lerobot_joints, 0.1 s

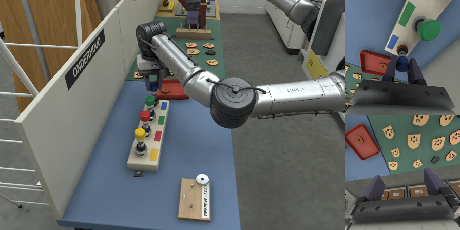R joints 112 43 -93 95 -73 101 -126, 528 -227 242, 0 0 -100, 0 -100 0, 94. L joints 84 17 -69 68 77 -105 158, 640 103 116, 0 0 -100, 94 35 0, 28. Torso joints 180. Camera 497 900 608, 8 -79 -61, -99 -10 1
{"right_j1.pos": 111.7, "right_j2.pos": 42.8, "right_j3.pos": -92.6, "right_j4.pos": 95.2, "right_j5.pos": -72.9, "right_j6.pos": 100.6, "right_j7.pos": -126.4, "right_grip.pos": 100, "left_j1.pos": 83.7, "left_j2.pos": 17.2, "left_j3.pos": -68.6, "left_j4.pos": 68.1, "left_j5.pos": 76.6, "left_j6.pos": -105.4, "left_j7.pos": 158.2, "left_grip.pos": 30, "t1.pos": 179.6}

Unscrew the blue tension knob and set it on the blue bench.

{"right_j1.pos": 111.8, "right_j2.pos": 42.8, "right_j3.pos": -92.6, "right_j4.pos": 95.1, "right_j5.pos": -72.9, "right_j6.pos": 100.6, "right_j7.pos": -126.4, "right_grip.pos": 100, "left_j1.pos": 84.3, "left_j2.pos": 17.0, "left_j3.pos": -68.3, "left_j4.pos": 67.8, "left_j5.pos": 76.9, "left_j6.pos": -106.1, "left_j7.pos": 158.0, "left_grip.pos": 0, "t1.pos": 179.6}
